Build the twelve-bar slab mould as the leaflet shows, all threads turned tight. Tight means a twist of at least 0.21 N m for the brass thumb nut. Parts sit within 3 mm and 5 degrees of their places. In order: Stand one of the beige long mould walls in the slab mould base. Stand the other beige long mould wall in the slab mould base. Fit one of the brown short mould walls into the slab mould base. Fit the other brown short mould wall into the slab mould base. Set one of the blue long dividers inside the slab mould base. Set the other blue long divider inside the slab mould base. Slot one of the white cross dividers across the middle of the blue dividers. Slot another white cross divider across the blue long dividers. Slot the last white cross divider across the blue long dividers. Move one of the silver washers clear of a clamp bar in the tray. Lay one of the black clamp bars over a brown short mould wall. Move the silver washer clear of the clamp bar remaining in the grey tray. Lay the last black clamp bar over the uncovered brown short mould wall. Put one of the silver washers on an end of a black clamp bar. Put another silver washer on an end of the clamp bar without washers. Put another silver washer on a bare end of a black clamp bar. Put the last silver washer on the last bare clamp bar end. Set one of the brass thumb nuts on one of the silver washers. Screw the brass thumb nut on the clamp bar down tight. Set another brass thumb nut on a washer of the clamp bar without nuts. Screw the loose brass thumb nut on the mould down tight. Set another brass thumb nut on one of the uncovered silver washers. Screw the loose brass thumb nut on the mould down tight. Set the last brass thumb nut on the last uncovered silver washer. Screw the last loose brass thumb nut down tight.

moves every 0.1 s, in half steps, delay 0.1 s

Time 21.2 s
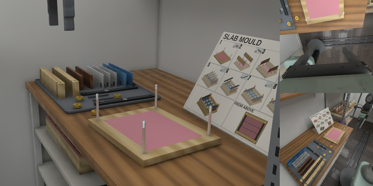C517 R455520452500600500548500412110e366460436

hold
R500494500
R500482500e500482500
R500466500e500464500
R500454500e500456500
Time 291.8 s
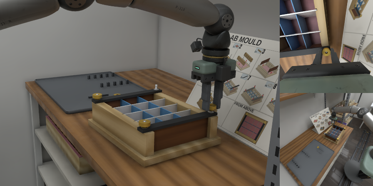C517 R548575472500600500595500531027e466497440

R502502501500610500500
R502502501500612500500e500498511
R504502501500612500500
R504502501500610500500
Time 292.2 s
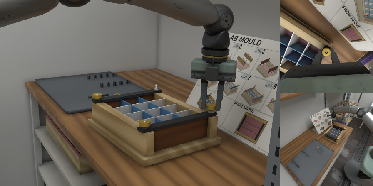C517 R548575472500600500587500450027e465496443

R504502501500610500500
R504502501501610498500
R504502501501610498500
R504502501500610500500
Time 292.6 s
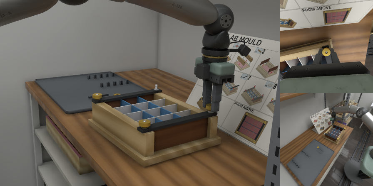C517 R548575472500600500521500402027e464494447

R504502501500610500500
R504502500501610498500
R504502500499610497500
R504502500498610499500e498502512
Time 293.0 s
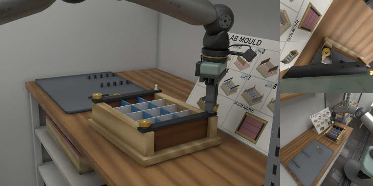C517 R548575472500600500442500419027e463494451

R504502500500612500500
R503502499501612498500
R503502499499610497500
R503502499500610500500
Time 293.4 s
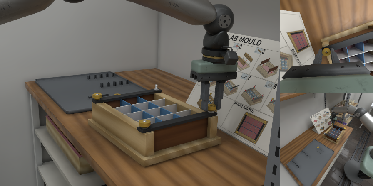C517 R548575472500600500402500479027e463494453

R503502499500610500500
R503500499500610500500
R503500499498608499500
R503500499498600499500
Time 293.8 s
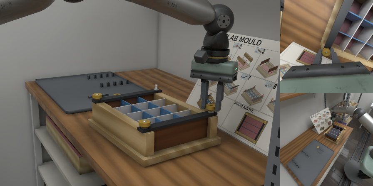C517 R548575472500600500419500559027e462494456

R502500501500564500500
hold
hold
hold
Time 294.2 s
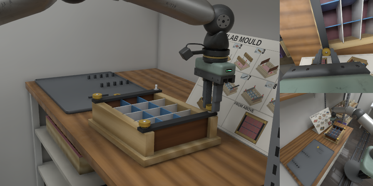C517 R548575472500600500456500590027e462495459

R503500499501500498510
R502500501501500498507
hold
hold
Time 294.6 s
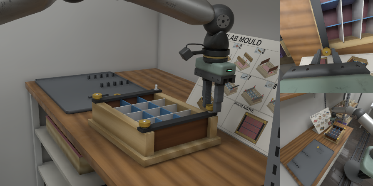C517 R549575472501600500456500590034e462494459

R500500500500476500500
R500500500498430499500
R501500498498400499500
R500500500500392500500
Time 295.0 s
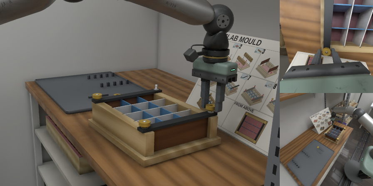C517 R549575472501600500421501561034e462494457

R500500500500392500500
R500500500500392500500
R500500500500390500500e507502477
R501500498500392500500
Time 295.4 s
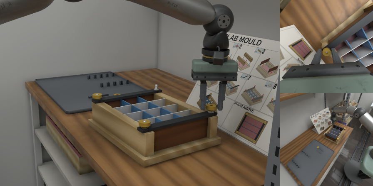C517 R549575472501600500402501482034e463494453

R500500500500392500500
R499500502498392499500
R500500500498392499500
R501500498499392502500
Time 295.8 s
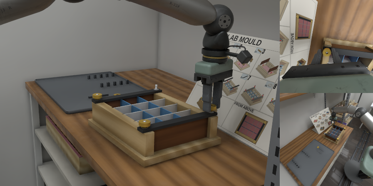C517 R549575472501600500447500415034e463494450

R500500500499392502500
R498502499500390500500
R498500499500390500500
R500500500500392500500
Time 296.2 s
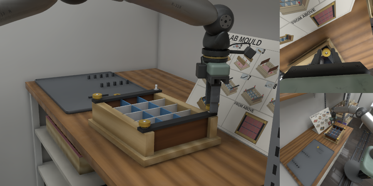C517 R549575472500600500518500402034e464495447

R502502501500392500500
R500500500500392500500e505508481
R500500500500392500500
R500500500500392500500
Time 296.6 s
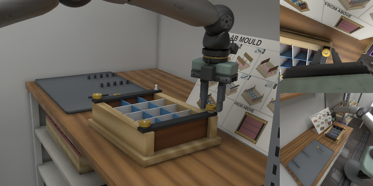C517 R549575472500600500590500456034e465496443

R500500500500390500500
R500500500500390500500
R500500500500392500500
R500500500500392500500
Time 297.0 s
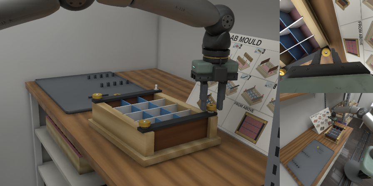C517 R549575472500600500593500537034e466498440

R500500500501412498500
R500500500501450498500
R500500500498478499500
hold
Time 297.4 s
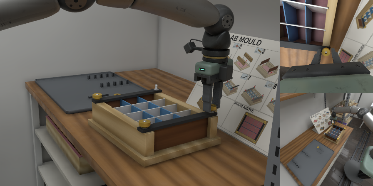C517 R549575472501600500567500574034e466498439

R500500500
R501500498500500500466
R500500500
hold
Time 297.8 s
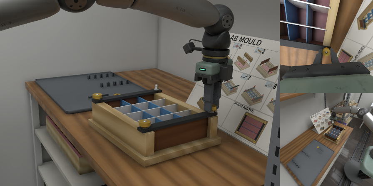C517 R549575472500600499567500574025e466498439

hold
R500500500502508501500
R500500500502546501500
R500500500500588500500e499498504
R501500503500606500500
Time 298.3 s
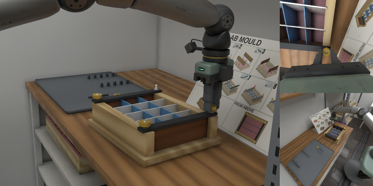C517 R548575472500600500583500556025e466498439

R501500503500608500500
R501500503500608500500
R501500503501608498500
R502500501501610498500
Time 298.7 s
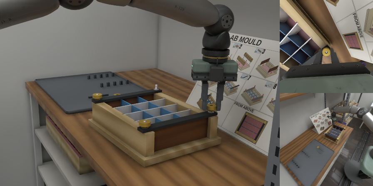C517 R548575471500600500597500476025e465496442

R504500501500610500500
R504500501500608500500
R504500501501608498500
R504500501501610498500
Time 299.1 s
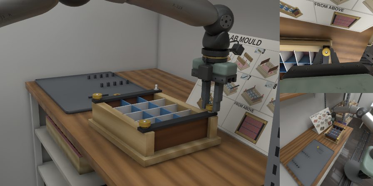C517 R548575472500600500547500412025e464495446

R504500501501610498500
R504500500501608498500e498496510
R504500500500608500500
R504500500500610500500
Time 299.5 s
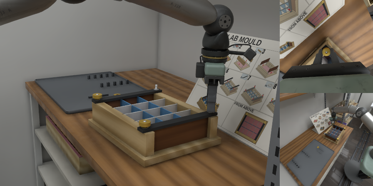C517 R548575472500600500476500403025e464494448

R504500500499610497500
R504500500499608497500
R503500497500608500500
R503498497500610500500
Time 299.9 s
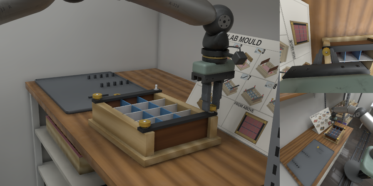C517 R548575472500600500407500462025e463494453

R503498497498610499500
R503498499498610499500
R501498498500608500500
R501498498500608500500e496498509
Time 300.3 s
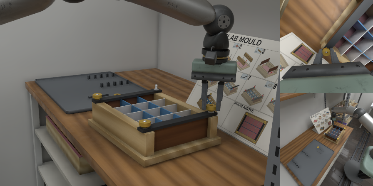C517 R548575472500600500410500544025e462494457

R501498498498604499500
R501498498500584500500
R501498498500558500500
R501498498500530500500
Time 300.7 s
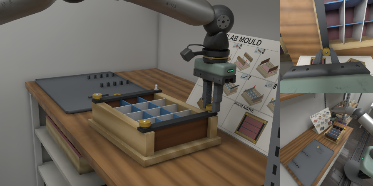C517 R549575472500600500455500589025e462494458

R500498500500510500500
hold
hold
R501498498500500500510
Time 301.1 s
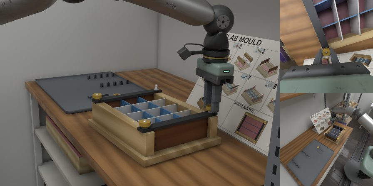C517 R549575472500600500467500595025e462494459

R501498498500500500509
hold
hold
R499502502500474500500
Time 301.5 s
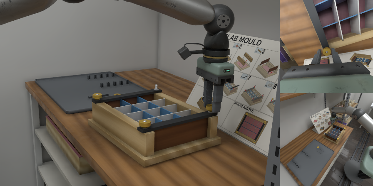C517 R549575472500600500468500595034e462494459

R499502502500430500500
R500500500500402500500
R500500500500392500500
R500500500500390500500
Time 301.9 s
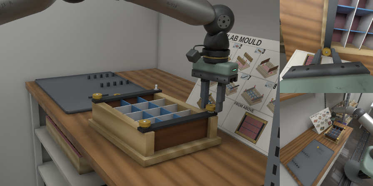C517 R549575472500600500416500554034e462494456

R500500500500392500500
R500500500500392500500
R500500500500392500500
R500500500500392500500
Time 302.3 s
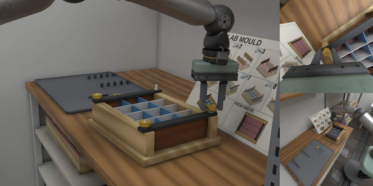C517 R549575472500600500403500474034e463494453

R500500500500392500500e502500477
R498500499500390500500
R500500500500390500500
R500500500500392500500
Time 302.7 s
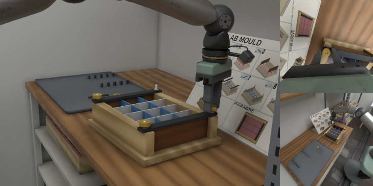C517 R549575472500600500455500411034e464494449

R500500500500392500500
R500500500500392500500
R500500500498392499500
R501500498498392499500
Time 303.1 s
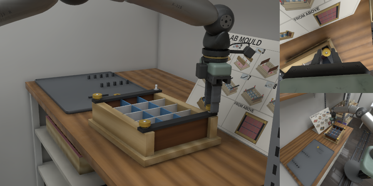C517 R549575472500600500526500403034e464495447

R500500500500392500500
R500500500500392500500
R500500500500390500500
R500500500500390500500e505510481
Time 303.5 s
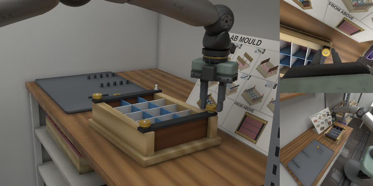C517 R549575472500600500593500464034e465496443

R500500500500392500500
R500500500500392500500
R500500500500392500500
R500500500500390500500
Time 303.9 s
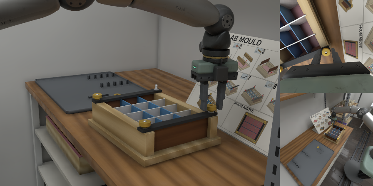C517 R549575472500600500589500545034e466498439

R500500500500390500500
R500500500500414500500
R501500498500452500500
R500500500500480500500
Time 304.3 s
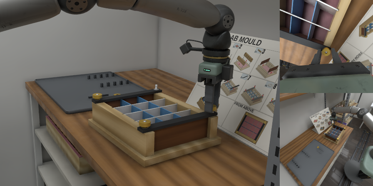C517 R549575472500600500546500589034e467499438

hold
hold
R500500500501500498466
hold
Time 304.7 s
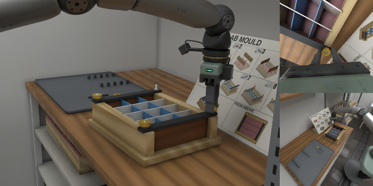C517 R549575472500600500543500590027e466499437

hold
hold
R500500500500508500500
R500500500500546500500
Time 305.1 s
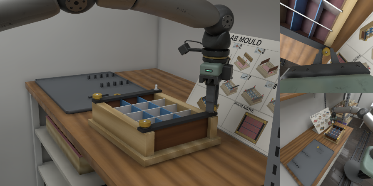C517 R549575472501600500545500589025e466499437

R500500500500588500500e500498506
R500500500500606500500
R500500500500608500500
R502500501500610500500
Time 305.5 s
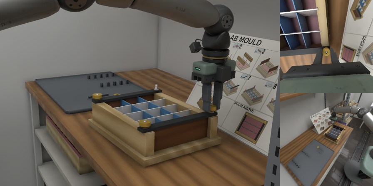C517 R548575472501600500594499535025e466497439

R502498501500610500500
R502498501500608500500
R502498501502608501500
R502498501502610501500
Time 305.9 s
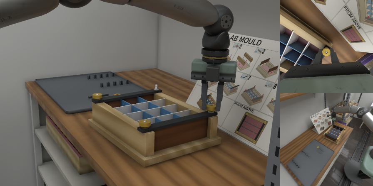C517 R548575472500600500593500463025e465496442

R504498501500610500500
R504498501500608500500
R504498501501608498500e499496508
R504498501501610498500
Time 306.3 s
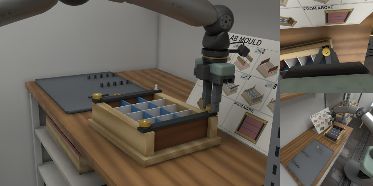C517 R548575472500600500525500403025e464495446

R504498500501610498500
R504498500501608498500
R504498500501608498500
R504498500498610499500
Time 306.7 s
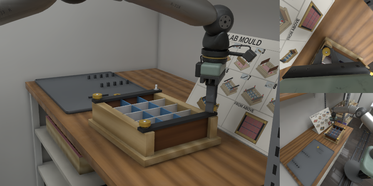C517 R548575472500600500445500417025e464494449

R503498499498610499500
R503498499501608498500
R503498497500608500500
R503498497498608499500
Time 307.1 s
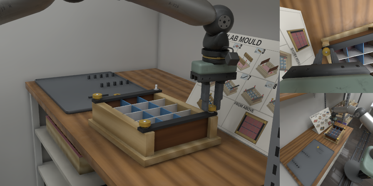C517 R548575472500600501401500485025e463494453

R503498497498610499500
R501498498500610500500
R501498498500608500500
R501498498498608499500e498500510
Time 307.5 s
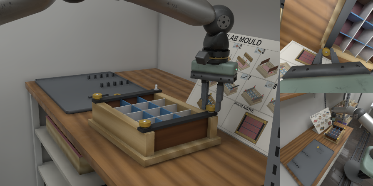C517 R548575472500600500417500555025e462494456

R501498498498602499500
R501498498500564500500
hold
hold
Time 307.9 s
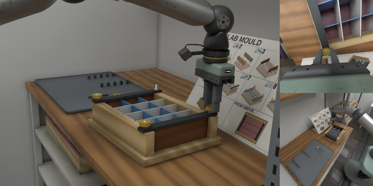C517 R549575472500600500462500592025e462494458

hold
R501498498500500500510
R501498498500500500509
hold
hold
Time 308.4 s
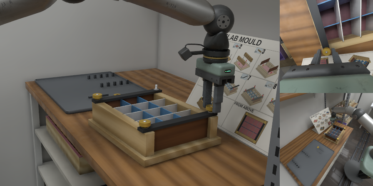C517 R549575472500600500462500592034e462494458

R499500502500474500500
R499500502500430500500
R498500499500402500500
R500500500500392500500
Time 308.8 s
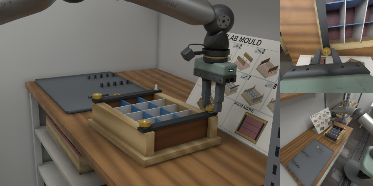C517 R549575472500600500432500574034e462494456

R500500500500392500500
R500500500500392500500
R500500500500390500500
R500500500500390500500
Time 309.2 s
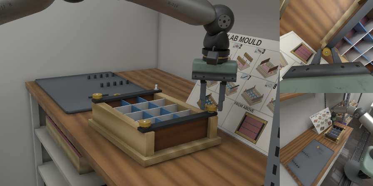C517 R549575472500600500400500499034e463494453

R500500500500392500500
R500500500500392500500
R500500500500392500500
R500500500500392500500
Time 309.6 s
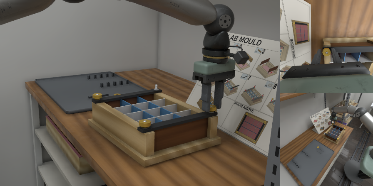C517 R549575472500600500426500432034e463494451

R498500499500392500500
R499502502500392500500e504504478
R500500500500390500500
R501500498500390500500
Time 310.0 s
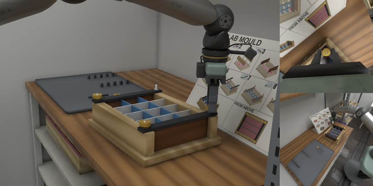C517 R549575472500600500511500401034e464495446

R500500500498392499500
R500500500498392499500
R500500500500392500500
R500500500500392500500
